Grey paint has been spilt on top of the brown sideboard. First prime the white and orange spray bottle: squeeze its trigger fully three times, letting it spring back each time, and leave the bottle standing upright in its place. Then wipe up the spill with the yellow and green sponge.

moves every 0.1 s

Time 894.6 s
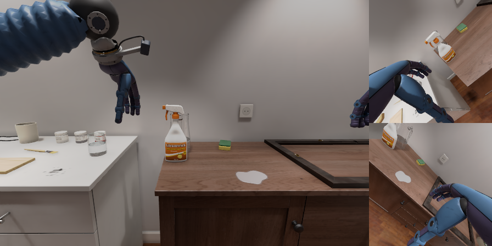C512 R612520333500600500501500600116t515473639i523611642m506611642r489611637e685538241 L461517365500600500499500400116t515527639i523389642m506389642r490388637e355513298

R499498499 L499498499
Lm500502500
Li497500500m499521499r500512501
Li494500500m498554482r499551491
Li493500500m500568458r500573464
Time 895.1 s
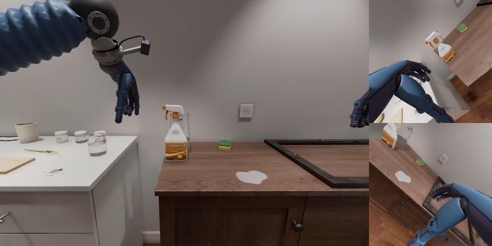C512 R612520333500600500501500600116t515473639i523611642m506611642r489611637e685538241 L461517365500600500499500400103t515527639i519389642m504429633r489423635e355513298

Li495500500m502551443r502562437
L499499499r502529444
Lr502506471
Lm500501494r501501492
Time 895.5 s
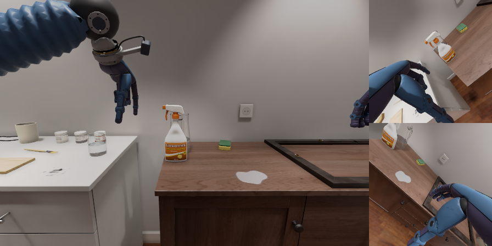C512 R612520333500600500501500600116t515473639i523611642m506611642r489611637e685538241 L461517365500600500499500400085t515527639i515389642m507465582r491468573e355513298

Lt500499500i500501500r500500497
L499497499501501500500t500496501i500504500r500500498
L500495500502502501500t500493502i500508500
L502492503504504503500t500491502i500510500
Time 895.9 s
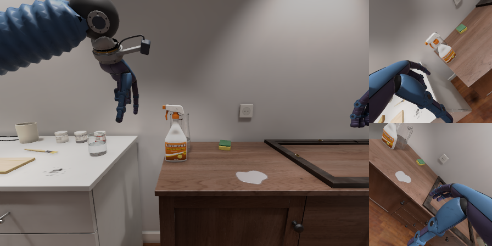C512 R612520333500600500501500600116t515473639i523611642m506611642r489611637e685538241 L461516365499600501498501400079t515524639i515393642m506466580r491469571e355513298

L504489506506507504500t500490502i500510500
L505485508508509506500t500488502i500503501
L505482509510511507500t500485502i500508501m500500497r500499497
L506480511511513507500t500499499i500502500m501500500r500500499
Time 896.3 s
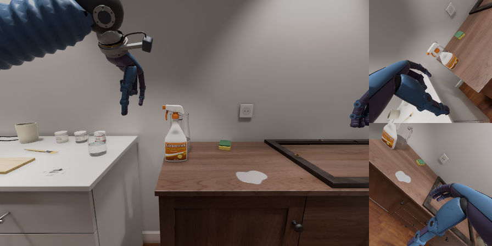C512 R612520333500600500501500600116t515473639i523611642m506611642r489611637e685538241 L463511370492599513484512402059t515508644i515402643m506466580r491468570e358511299

L506480511511513508500t500505497i500502499m500500501r500500501
L506480511511512508500e506496503
L507480511511512508500r500500501e504497502
L506481511512513508500e503499502
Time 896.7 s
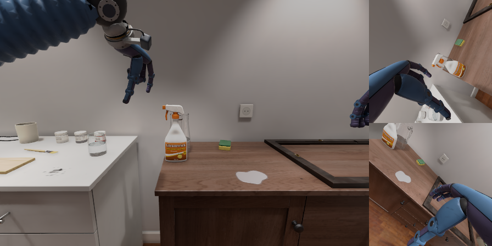C512 R612520333500600500501500600116t515473639i523611642m506611642r489611637e685538241 L466502376484594531464524410065t515515642i515404642m506466581r491468571e360509300

L506481511512513508500t500498499e502500502
L505481511511513507500e502501502
L505481511511513507500
L505483512511513508500
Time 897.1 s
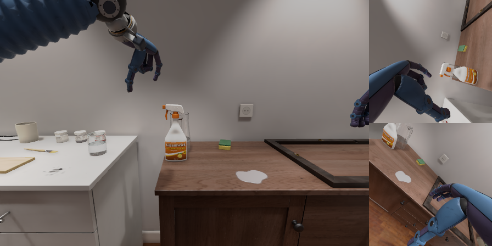C512 R612520333500600500501500600116t515473639i523611642m506611642r489611637e685537241 L470493383481583552441533426063t515513641i515404642m506466581r491468571e361508299

L505483511511513508500
L505489511512513508500
L505498512512512507500
L505508512511512507500
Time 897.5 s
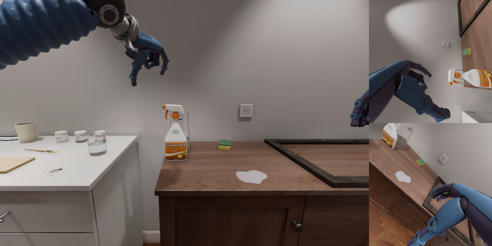C512 R612520333500600500501500600116t515473639i523611642m506611642r489611637e685537241 L472489389483573567427536442063t515513641i515404642m506466581r491468571e360511301

L504516512511513508500e491520503
L504521512511513508500e490521502
L505523511511513508500e490522502
L504525512511513508500
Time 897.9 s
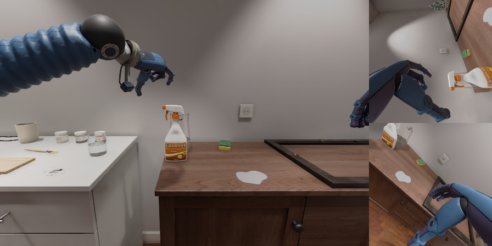C512 R612520333500600500501500600116t515473639i523611642m506611642r489611637e685538241 L476499396490557582412533466063t515513641i515404642m506466581r491468571e356519301

L504525512511513507500
L504526513511513507500
L504525513511513508500
L504525513511513508500e494519501
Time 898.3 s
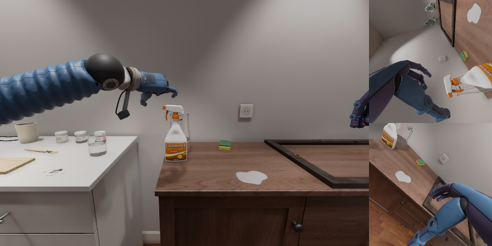C512 R612520333500600500501500600116t515473639i523611642m506611642r489611637e685538240 L479510403501542591404525489063t515513641i515404642m506466581r491468571e352530302

L504525513511513508500e495515500
L503524513511513508500
L503525514511513508500
L503522513510512507500
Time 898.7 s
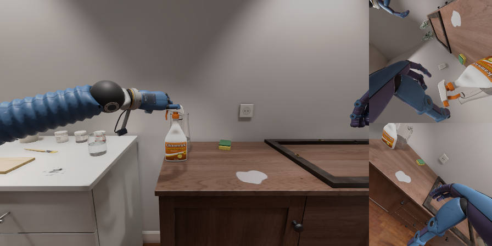C512 R612520333500600500501500600116t515473639i523611642m506611642r489611637e685538240 L481521409515527595402513511063t515513641i515404642m506466581r491468571e349535301

L502518510508510506500
L501513507506507504500
L501508504504505502500
L500504502502503501500
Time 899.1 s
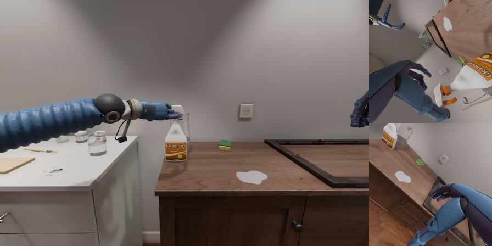C512 R612520333500600500501500600116t515473639i523611642m506611642r489611637e685538240 L483526412523520595403506522063t515513641i515404642m506466581r491468571e349536301

hold
hold
hold
hold
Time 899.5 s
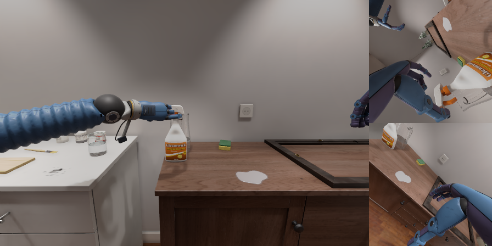C512 R612520333500600500501500600116t515473639i523611642m506611642r489611637e685538240 L483526413523520595403506522063t515513641i515404642m506466581r491468571e349536301

hold
L499497498
hold
L499497498
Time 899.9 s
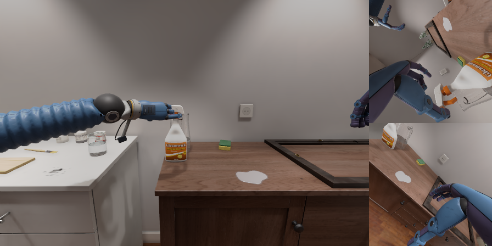C512 R612520333500600500501500600116t515473639i523611642m506611642r489611637e685538240 L483526412523520595403506522063t515513641i515404642m506466581r491468571e349536301

hold
hold
hold
L500499502t500498503i500504500
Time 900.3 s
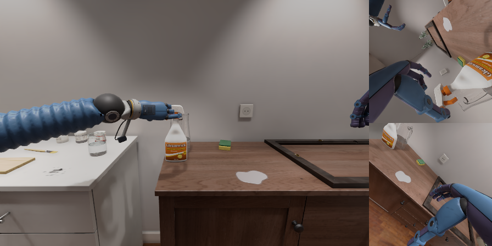C512 R612520333500600500501500600116t515473639i523611642m506611642r489611637e685538240 L483526412523520595403506522063t515513641i515404642m506466581r491468571e348536300

L500501506t500496501i500502500e506498505
L502503513500501500500t500491503i500508500m500500498r500500499
L504503519t500499500i500502500m500500499r500501500
L504505523500501500500t500499500i500502500r500501500
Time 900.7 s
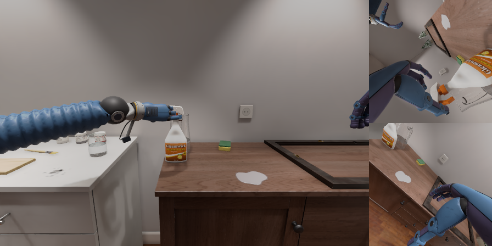C511 R612520334500600500501500600116t515473639i523611642m506611642r489611637e685538241 L485528420524520595403506523056t515509644i515410642m506466579r491469570e352535303

L504505524t500501498i500498500m500500501r500500501
L504505524501501500500
L504504523501501500500e516510516
L503504520500501500500t500500499e515512515
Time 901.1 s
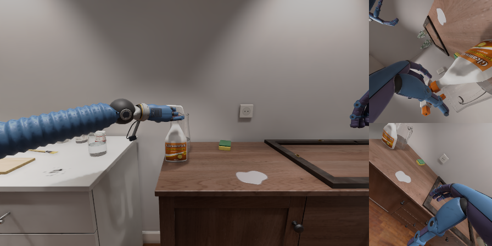C512 R612520333500600500501500600116t515473639i523611642m506611642r489611637e685538240 L487530429525520595403506525056t515509642i515409642m506466580r491469571e358537309

L502502516e513512513
L501501512e510511510
L500501509e509510509
L499500506e507508507
